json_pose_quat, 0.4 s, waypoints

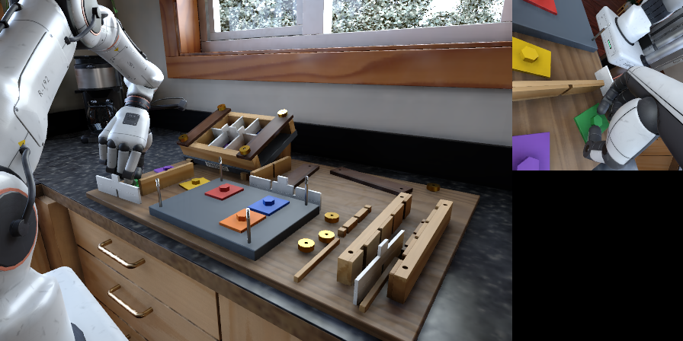R 413 425 23, -16 13 -98, -64 -77 0, 12, tips 25 42 154, 24 91 157, 9 61 105, -14 57 93, -31 55 84. Base. Camera 76 -392 334, 65 68 -33, 72 -70 -3
{"arm": {"position": [0.413, 0.425, 0.023], "rotation": [0.035, -0.935, 0.340, 0.097], "gripper": 0.012, "thumb": [0.025, 0.042, 0.154], "index": [0.024, 0.091, 0.157], "middle": [0.009, 0.061, 0.105], "ring": [-0.014, 0.057, 0.093], "little": [-0.031, 0.055, 0.084]}, "base": [0.000, 0.000, 0.000]}

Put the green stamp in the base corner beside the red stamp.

{"arm": {"gripper": 0.003, "thumb": [0.025, 0.048, 0.154], "index": [0.026, 0.083, 0.156], "middle": [0.009, 0.062, 0.106], "little": [-0.030, 0.055, 0.085]}, "base": [0.001, 0.001, 0.000]}
